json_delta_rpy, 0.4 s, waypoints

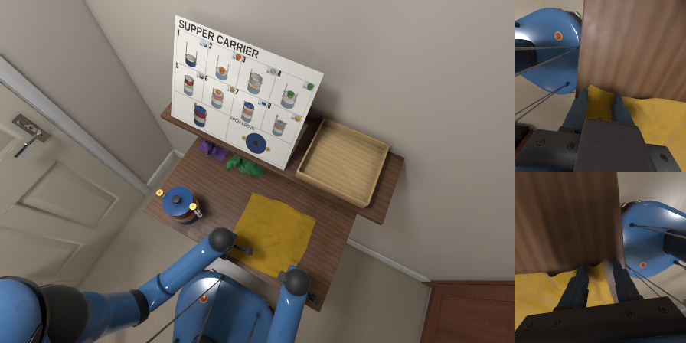R 351 -169 13, 1 0 -100, -100 0 -1, 40. L 351 89 14, 1 0 -100, 100 0 1, 40. Base. Camera 293 -51 1037, 36 17 -92, 47 -88 2

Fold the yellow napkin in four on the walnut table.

{"right": {"position": {"x": -2.8, "y": -0.1, "z": 0.3}, "rotation": {"roll": -0.2, "pitch": 0.0, "yaw": 0.0}}, "left": {"position": {"x": -2.8, "y": 0.4, "z": -0.3}, "rotation": {"roll": -0.4, "pitch": 0.2, "yaw": -0.1}}, "base": {"forward": 0.0, "left": 0.6, "turn_left": 0.0}}
